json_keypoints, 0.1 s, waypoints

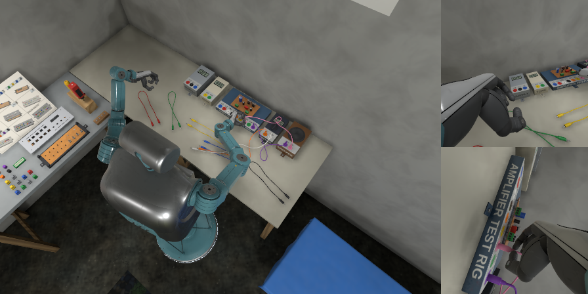R 662 -152 70, 51 -72 -48, 84 52 12, 0, tips 18 37 105, 19 58 107, 7 42 70. L 524 356 265, -1 -50 -87, -100 2 0, 9, tips 17 -30 106, 18 -64 108, 6 -43 74. Base. Camera -187 -461 1527, 38 22 -90, 45 -89 -3
{"right": {"points": [601.1, -66.4, 126.6, 653.8, -157.6, 68.3, 670.7, -147.2, 70.7], "thumb": [17.7, 37.5, 105.1], "index": [18.8, 57.7, 107.0], "middle": [6.6, 42.3, 70.3]}, "left": {"points": [525.0, 415.4, 369.2, 509.1, 356.0, 265.1, 538.3, 355.3, 265.1], "thumb": [17.4, -29.6, 106.0], "index": [17.6, -64.2, 107.5], "middle": [6.4, -43.2, 73.7]}, "base": [0.0, 0.0, 0.000]}

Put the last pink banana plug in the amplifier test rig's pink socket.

{"right": {"points": [599.9, -66.2, 127.2, 648.1, -160.2, 68.1, 674.2, -144.0, 71.8], "thumb": [17.7, 28.8, 107.8], "index": [17.2, 64.8, 107.7], "middle": [6.6, 43.9, 74.4]}, "left": {"points": [524.4, 415.1, 369.3, 508.2, 355.8, 265.2, 538.2, 355.2, 265.2], "thumb": [17.4, -29.4, 106.0], "index": [17.5, -63.9, 107.5], "middle": [6.3, -43.3, 73.9]}, "base": [0.0, -0.2, 0.000]}
